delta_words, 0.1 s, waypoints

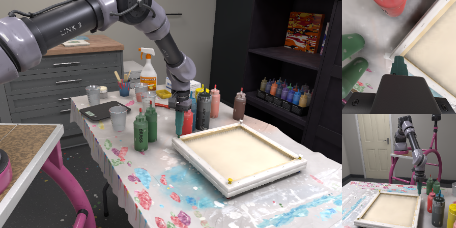R 45 513 1005, 0 100 0, 89 0 -46, 0. Camera 597, 1 40 92, 100 -3 0

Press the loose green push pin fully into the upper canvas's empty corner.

R left 1 down 16 near 2
